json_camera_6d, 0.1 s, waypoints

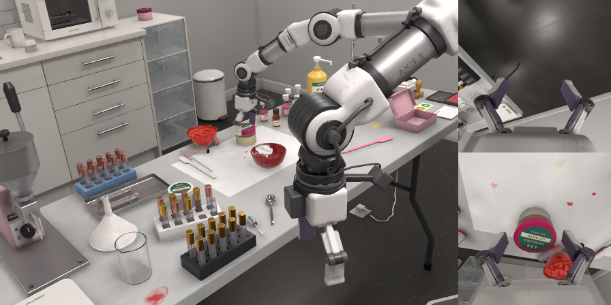R 57 -82 1653, -1 87 49, -51 42 -75, 96. L 134 158 701, 8 89 44, 21 42 -88, 96. Camera 717, -8 -89 -45
{"right": {"position": [0.057, -0.082, 1.653], "rotation": [0.861, 0.258, -0.439, -0.509, 0.421, -0.751], "gripper": 0.096}, "left": {"position": [0.134, 0.158, 0.701], "rotation": [0.974, -0.165, 0.156, 0.212, 0.419, -0.883], "gripper": 0.096}}

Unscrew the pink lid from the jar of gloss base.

{"right": {"position": [0.057, -0.082, 1.653], "rotation": [0.861, 0.251, -0.441, -0.508, 0.418, -0.753], "gripper": 0.058}, "left": {"position": [0.134, 0.158, 0.701], "rotation": [0.974, -0.165, 0.156, 0.213, 0.420, -0.882], "gripper": 0.096}}
